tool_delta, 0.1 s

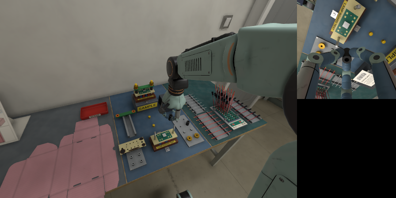R 105 435 367, 0 100 1, -35 -1 94, 13, tips 0 -14 147, 13 7 147, -13 8 147. Base. Camera 611, 0 66 75, 100 0 0

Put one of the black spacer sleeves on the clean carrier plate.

R544490501500501500487t500505498i494496497m505497497 B500500500
